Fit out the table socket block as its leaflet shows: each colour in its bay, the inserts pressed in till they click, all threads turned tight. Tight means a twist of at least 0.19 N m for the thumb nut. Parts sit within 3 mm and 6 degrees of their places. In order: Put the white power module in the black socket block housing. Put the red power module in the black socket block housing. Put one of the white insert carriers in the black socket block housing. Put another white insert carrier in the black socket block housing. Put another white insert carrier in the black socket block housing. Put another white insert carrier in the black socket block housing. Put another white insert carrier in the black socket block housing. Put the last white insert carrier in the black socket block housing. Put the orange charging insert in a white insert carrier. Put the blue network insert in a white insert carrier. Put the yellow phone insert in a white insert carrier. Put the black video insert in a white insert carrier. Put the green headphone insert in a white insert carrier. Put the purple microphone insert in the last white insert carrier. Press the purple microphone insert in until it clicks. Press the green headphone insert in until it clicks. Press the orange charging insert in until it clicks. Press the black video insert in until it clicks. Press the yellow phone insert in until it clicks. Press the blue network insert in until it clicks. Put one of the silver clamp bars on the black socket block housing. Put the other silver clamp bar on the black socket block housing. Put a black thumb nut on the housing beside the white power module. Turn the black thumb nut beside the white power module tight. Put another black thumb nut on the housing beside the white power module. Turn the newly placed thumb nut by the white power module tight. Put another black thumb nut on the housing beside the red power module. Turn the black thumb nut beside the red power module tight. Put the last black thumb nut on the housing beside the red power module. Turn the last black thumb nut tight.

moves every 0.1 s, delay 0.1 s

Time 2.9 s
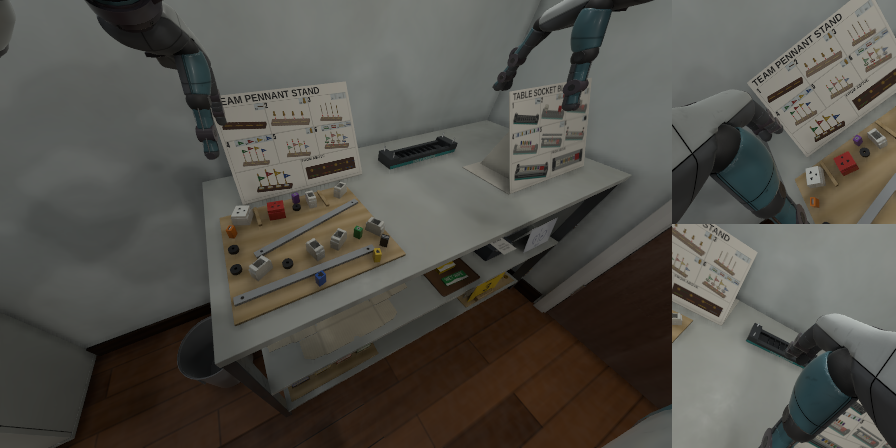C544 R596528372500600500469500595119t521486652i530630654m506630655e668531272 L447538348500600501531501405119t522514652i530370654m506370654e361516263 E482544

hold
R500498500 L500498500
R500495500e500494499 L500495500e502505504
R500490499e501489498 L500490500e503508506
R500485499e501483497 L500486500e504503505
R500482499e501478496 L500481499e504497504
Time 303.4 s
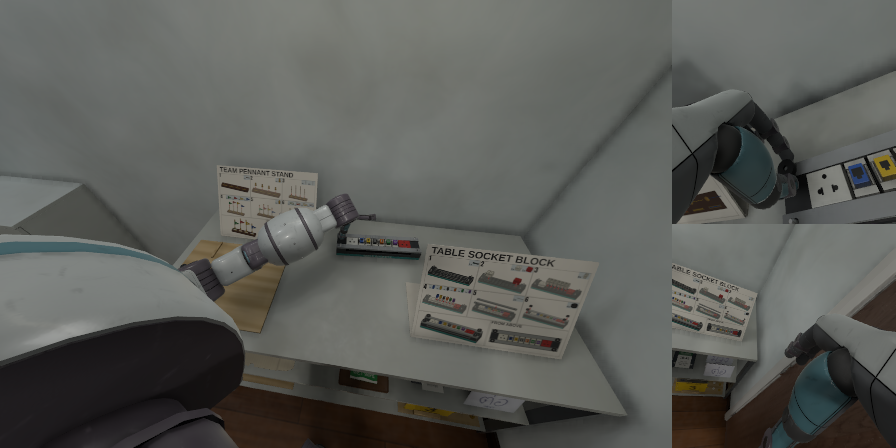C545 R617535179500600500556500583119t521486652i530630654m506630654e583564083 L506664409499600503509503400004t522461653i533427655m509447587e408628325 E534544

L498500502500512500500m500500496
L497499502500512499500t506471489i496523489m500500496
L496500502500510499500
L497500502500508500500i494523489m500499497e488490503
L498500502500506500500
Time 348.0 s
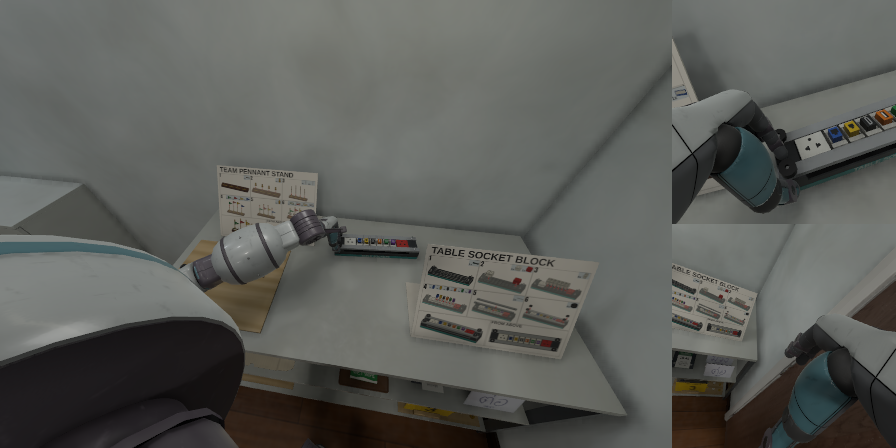C545 R617535179500600500556500583119t521486652i530630654m506630654e583564083 L502665394530595502498502400017t521468653i523416655m508446592e385625308 E534544

hold
L500500500500499500500t500498500i500502500
L501501501t500494500i500505500
hold
L500500500t500495500i500505500
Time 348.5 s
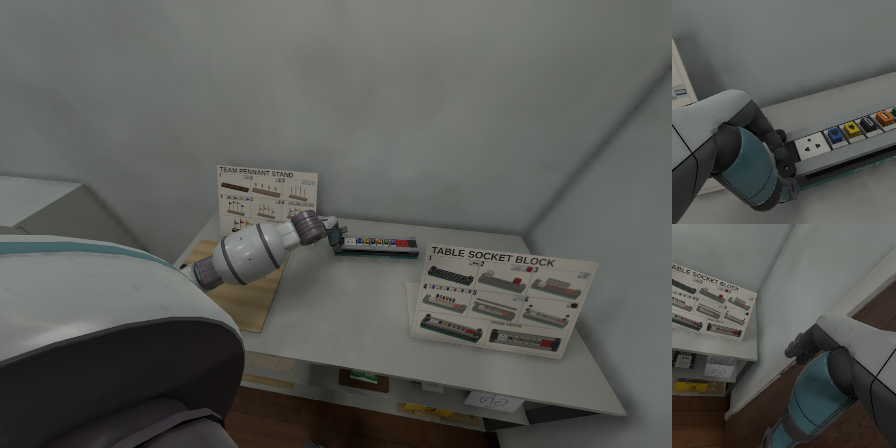C545 R617535179500600500556500583119t521486652i530630654m506630654e583564083 L503665395530595502499503400011t521464653i523420655m508446592e385625308 E534544

Lt500501500i501505500
Li501505500
Lt501493498i501505498
Lt502480494i503517494m500500497
Lt503468489i505528488m501500496
Lt504466487i506532486m501500496
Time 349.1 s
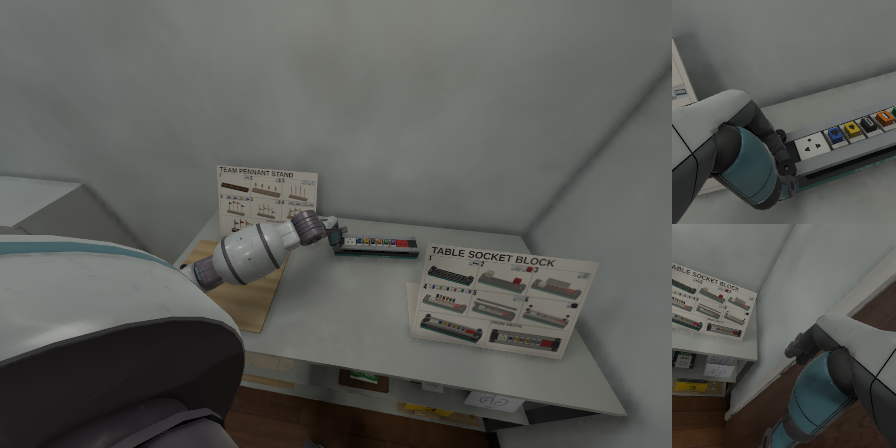C545 R617535179500600500556500583119t521486652i530630654m506630654e583564083 L503665394530595502499503400007t521462653i525424654m508445591e385625308 E534544

L500499501500503500500m500500496
L500499501500506500500i505532486m500500496
L500499501500508500500m500500496
L500500501500510500500m500500496
L500499501500512499500
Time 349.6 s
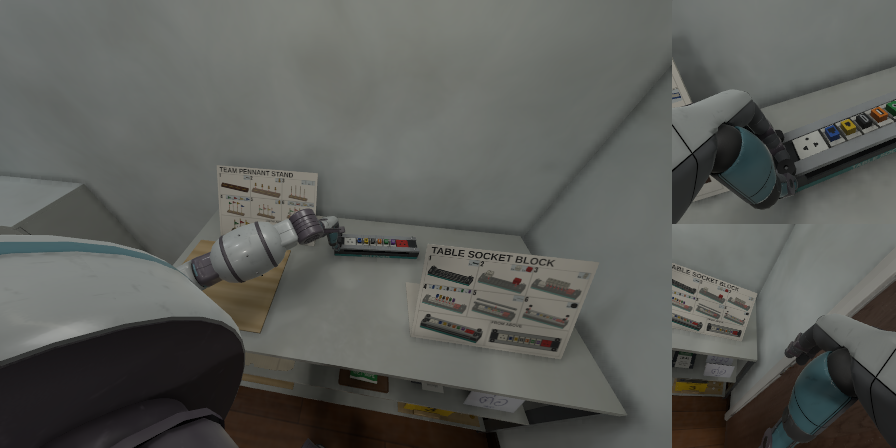C545 R617535179500600500556500583119t521486652i530630654m506630654e583564083 L503665395530596499490502401006t521461653i524425654m509445584e382621311 E534544

L500499502500513499500m500500496
L500499502500513500500
L500499502500513500500
L500500502500513499500m500499498
L500500502500513499500e492479512
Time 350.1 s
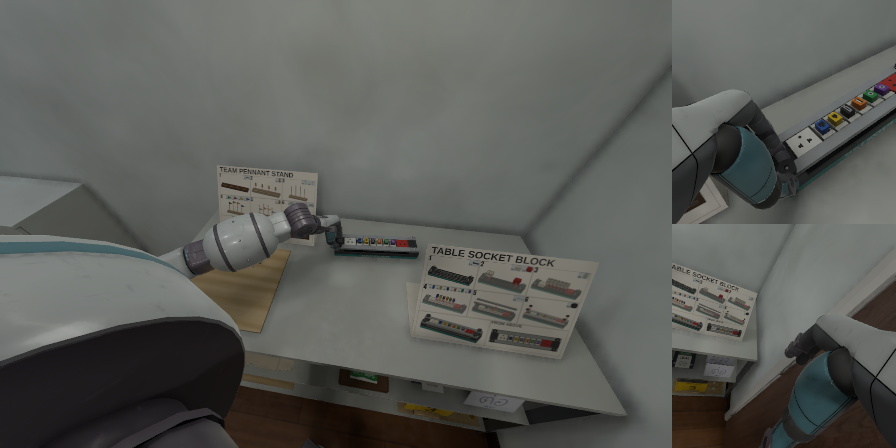C545 R617535179500600500556500583119t521486652i530630654m506630654e583564083 L503665395528596493466503406006t523462653i524425654m509445580e377612316 E534544

L501499501500512499500
L501499501500511500500
L500499501500509500500
L500499501500507499500
L501499501500506499500t500466487
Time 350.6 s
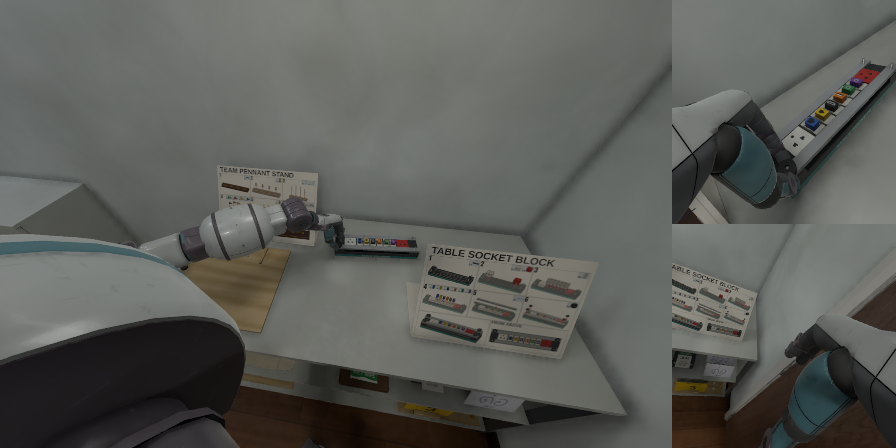C545 R617535179500600500556500583119t521486652i530630654m506630654e583564083 L503665395526596488450503414007t524462653i524425654m509444578e376605320 E534544

L501499501500505500500
L500499501500504500500
hold
hold
hold
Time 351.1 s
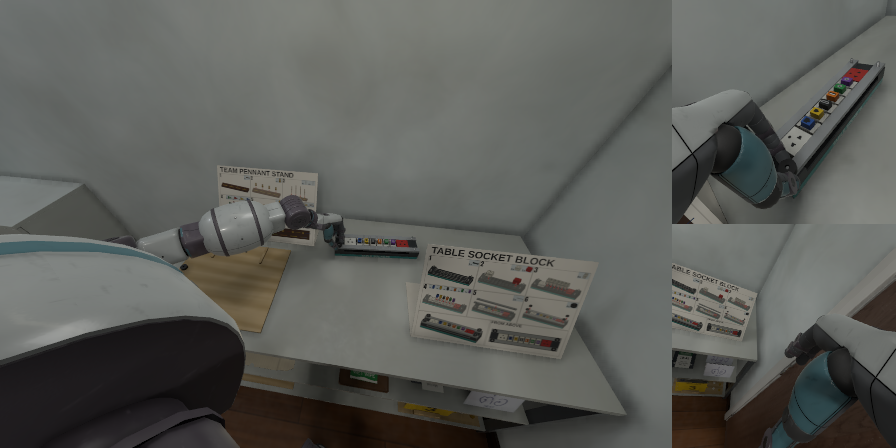C545 R617535179500600500556500583119t521486652i530630654m506630654e583564083 L503665395526596486443503418007t524462653i524425654m509444578e375603322 E534544

L501499500500502500500t499466486
L501499500500505500500
L501500500499507500500
L501500501499508500500
L501499501500508500500
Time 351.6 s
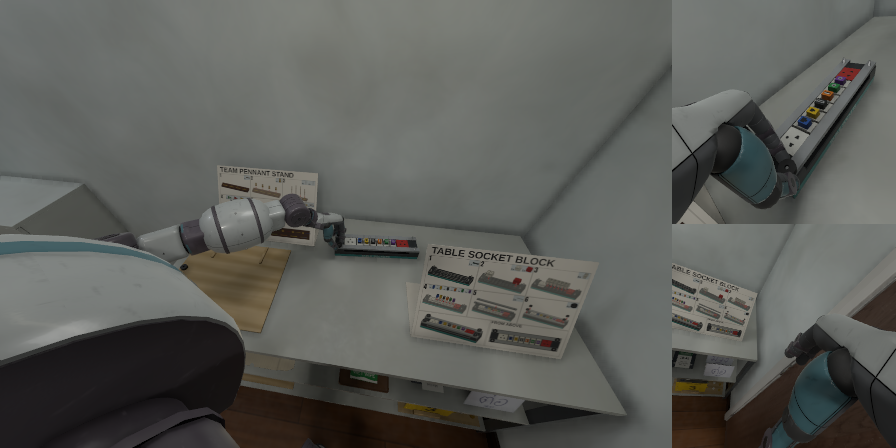C545 R617535179500600500556500583119t521486652i530630654m506630654e583564083 L503665395524596484437503423007t524462653i524425654m509444578e376601324 E534544

L501499500500507499500
L501499500500506499500t498466486
L501499500500504500500
hold
hold
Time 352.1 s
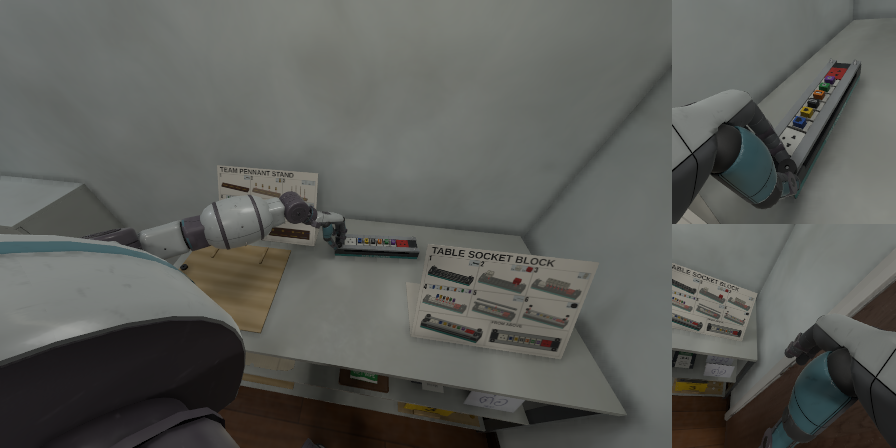C545 R617535179500600500556500583119t521486652i530630654m506630654e583564083 L503665395523596482431503428007t524462653i524425654m509444578e376600325 E534544

Lt498482495i503516495
Lt501500500i500501500
Lt500501500i500499500
L500500500
Lt499500499i500500499
L500499500i500499500
L500494500t499504500i499495500m500500501
L500487500t498507500i499490500m500500502
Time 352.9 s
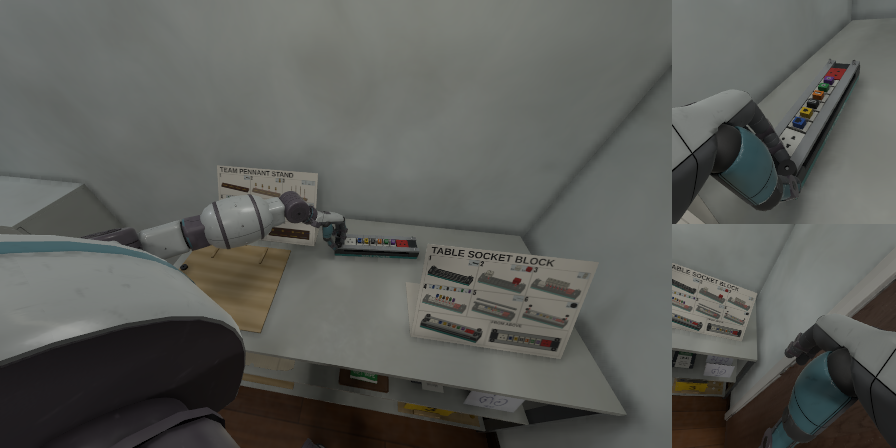C545 R617535179500600500556500583119t521486652i530630654m506630654e583564083 L503665396523596482430503428011t524465653i524423654m509444578e376600326 E534544

L500483500t498506500i499492500m500501509
L500484500t498503500m500500507
L500487499t499500500m500500508
L500491500t499499500m500501506
L500495501
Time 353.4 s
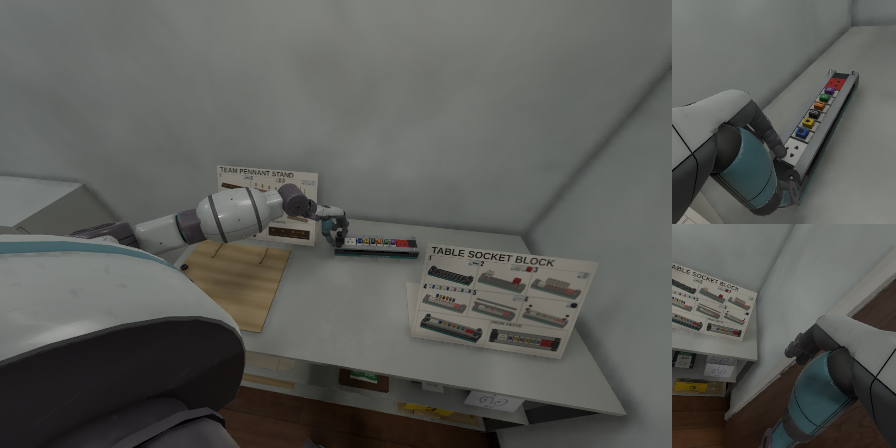C545 R617535179500600500556500583119t521486652i530630654m506630654e583564083 L503657395523596482430503428021t522471653i522413654m509445588e375596327 E534544

Lm500500503
L500500500
hold
hold
Le502507497
L500500500500501500500e505518492
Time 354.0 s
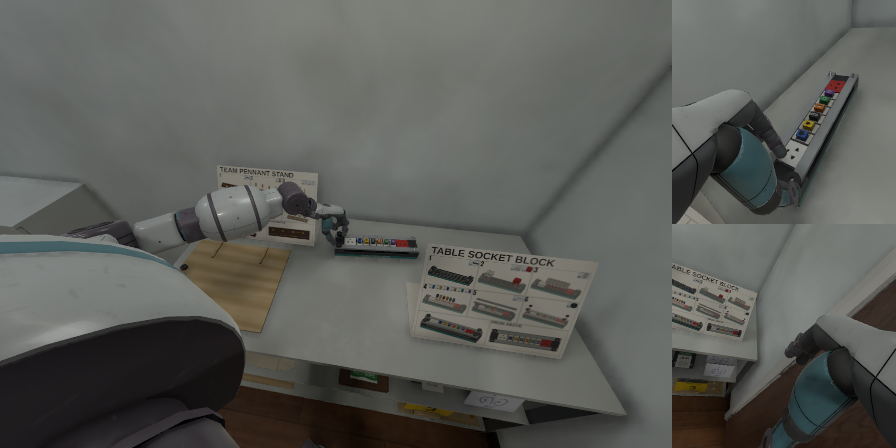C545 R617535179500600500556500583119t521486652i530630654m506630654e583564083 L503656395523596482430503428021t522470653i522413654m509445592e375597326 E534544

Le507525488
Le508526487
Le506518491
hold
hold
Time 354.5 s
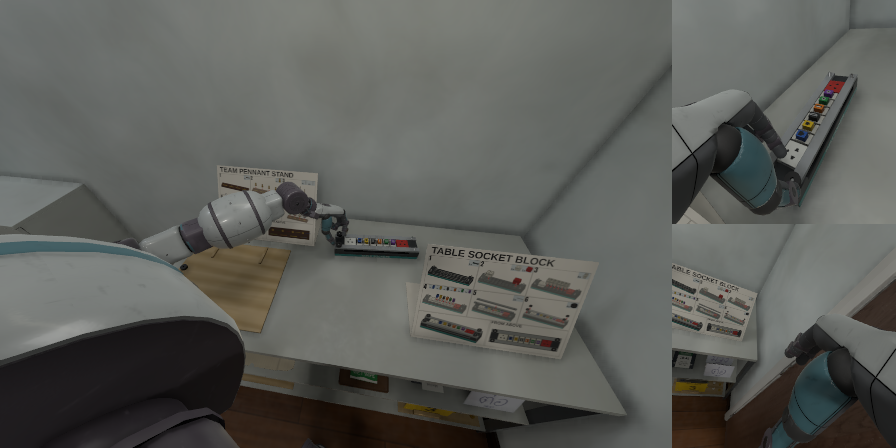C545 R617535179500600500556500583119t521486652i530630654m506630654e583564083 L503656395523596482430503429021t522470653i522413654m509445592e378607321 E534544

L490499499500497501500
L477499497501494501500
L465499495502491502500
L457499492501489502500
L455499492501490502500e464462483
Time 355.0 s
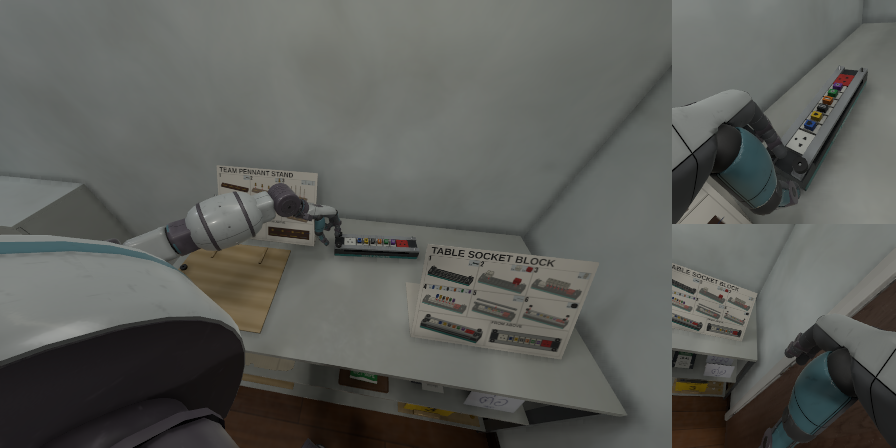C545 R617535179500600500556500583119t521486652i530630654m506630654e583564083 L492656394522596486438503422020t522470653i522413654m509445592e366598315 E534544

L459500493501491502500e470469482
L463500495501491502500e480496471
L461501494501490503500e488524456
L454500493501489503500e492536445
L446501491501487504500e490526445
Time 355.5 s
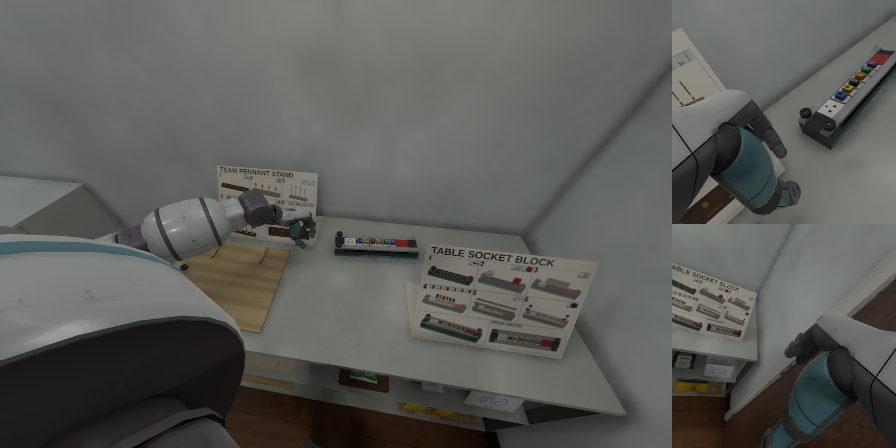C545 R617535179500600500556500583119t521486652i530630654m506630654e583564083 L472655391522597491451503413020t522470653i522413654m509445592e356595302 E534544

L441500490501486504500e487512447
L438500490501485504500
L437501491501485505500
L437501491500485505500
L437500491500485505500
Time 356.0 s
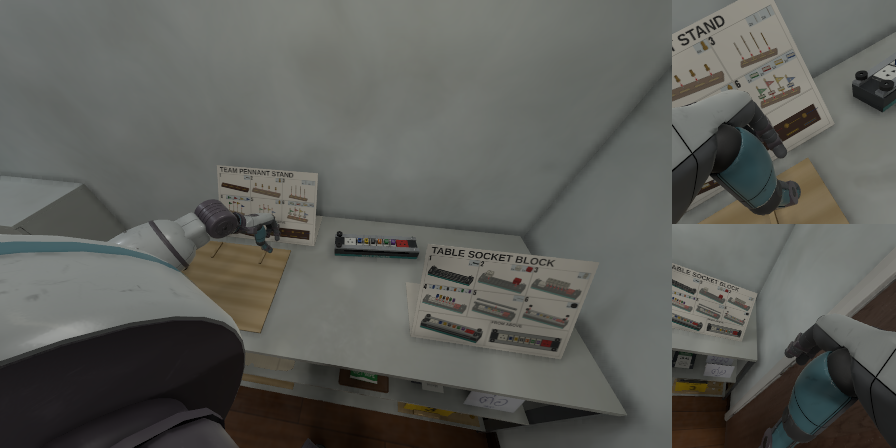C545 R617535179500600500556500583119t521486652i530630654m506630654e583564083 L439655386518598499476503403020t522470653i522413654m509445592e350603272 E534544

L436501490500485505500
L436501490500485505500
L437501490499484504500
L437501491499484504500e501500470
L437501491499485505500e501499474
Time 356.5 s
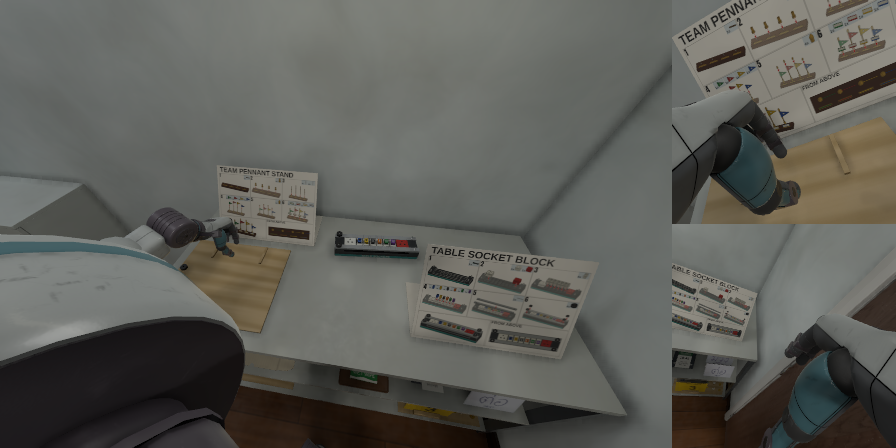C545 R617535179500600500556500583119t521486652i530630654m506630654e583564083 L405655381511599503504502400020t522470653i522413654m509445592e349604249 E534544

L437501491499485505500e502500477
L437503490499484504500e502499481
L441505491499485504500e503501485
L446510492498487504500
L459516494499490503500
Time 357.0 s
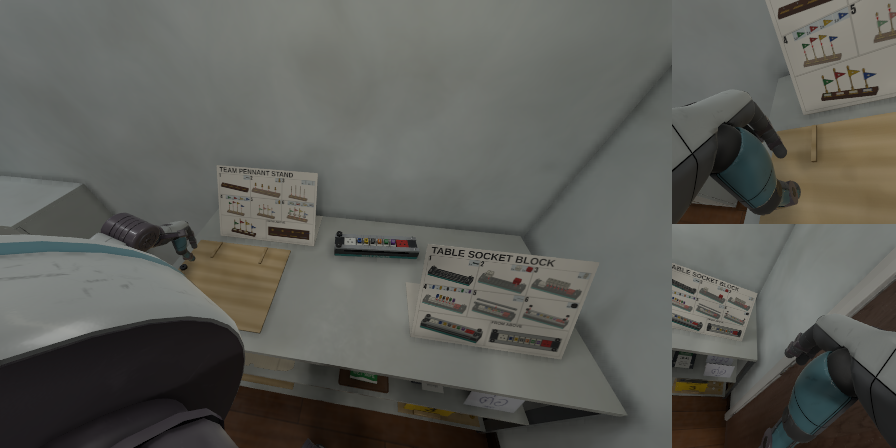C545 R617535179500600500556500583119t521486652i530630654m506630654e583564083 L367656376503600503534502406020t522470653i522413654m509445592e350603236 E534544

L472522495499493503500
L485521498499496502500
L495517499
L499510499
hold
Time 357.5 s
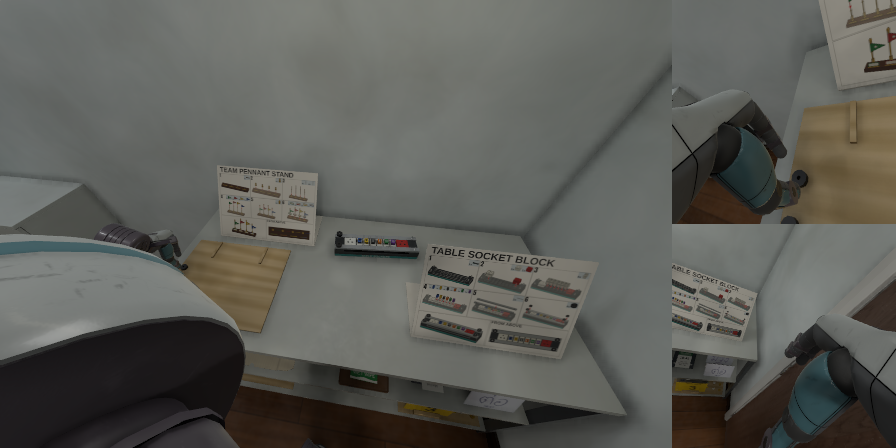C545 R617535179500600500556500583119t521486652i530630654m506630654e583564083 L357665375500600502542501409020t522470653i522413654m509445592e352606235 E534544

hold
hold
L500507501
L500514502501499500500
L500518501
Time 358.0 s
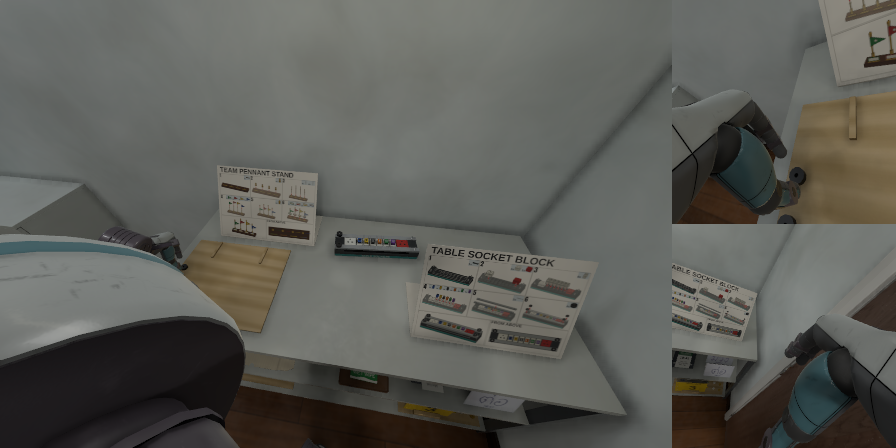C545 R617535179500600500556500583119t521486652i530630654m506630654e583564083 L356668375500600502542502409020t522470653i522413654m509445592e353607235 E534544

L500517501
L500513500
L500509500e500500501
L500505500e499499501
hold
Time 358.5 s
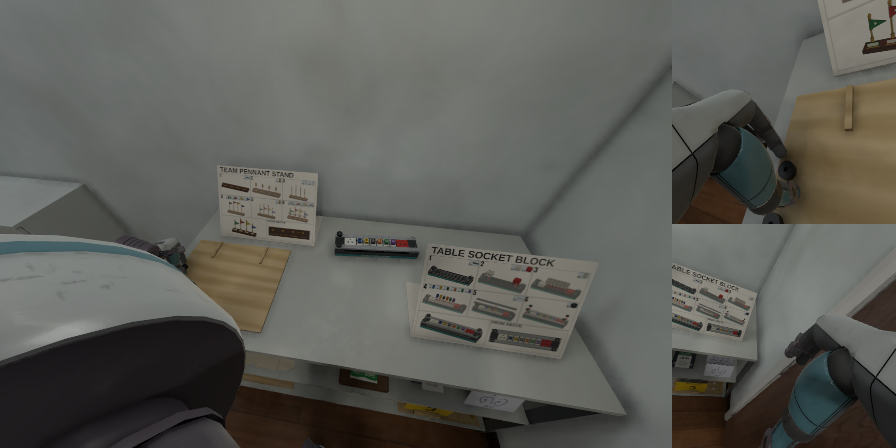C545 R617535179500600500556500583119t521486652i530630654m506630654e583564083 L356675375500600503543503410020t522470653i522413654m509445592e355610235 E534544

hold
hold
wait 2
Lt500498500i500502500
Lt499496500i500503500
Li500503500
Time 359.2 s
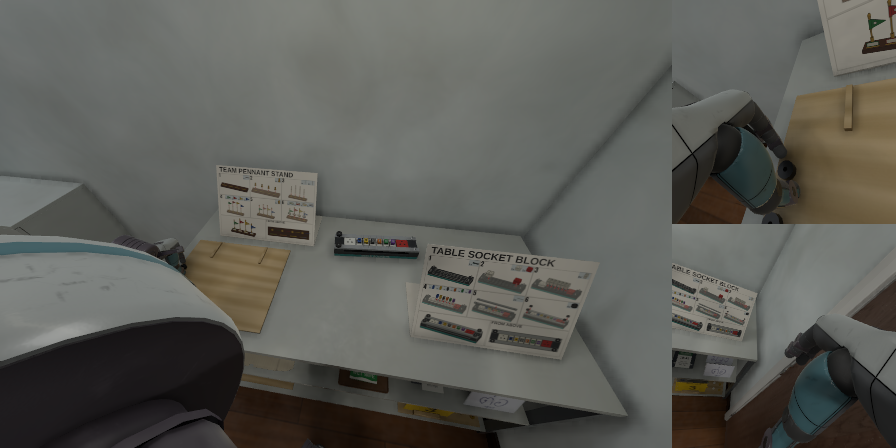C545 R617535179500600500556500583119t521486652i530630654m506630654e583563083 L356674375500600502543502410018t522469653i523415654m509445592e354610235 E534544

Lt500496500i501503500
Lt500496500i500503500
Lt500496500i500503500
Lt500495500i500503500
Lt500495500i500503501
Lt500495500i500503501
Lt500499500i500502500
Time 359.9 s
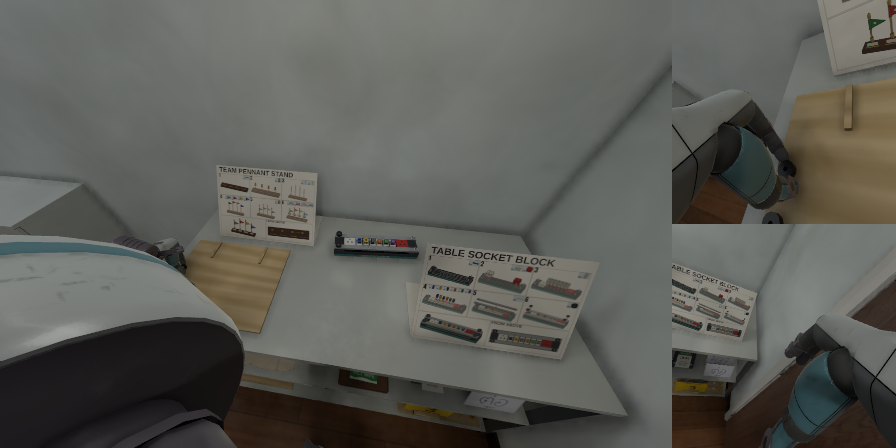C544 R617535179500600500556500583119t521486652i530630654m506630654e583563083 L356674375500600502543502410010t521464654i523420655m509445592e354610235 E534544

Lt501495499i501504499
Lt501491497i501508497m500500497
Lt501488497i502510497m500501496
hold
L500494500i502510497m500500496
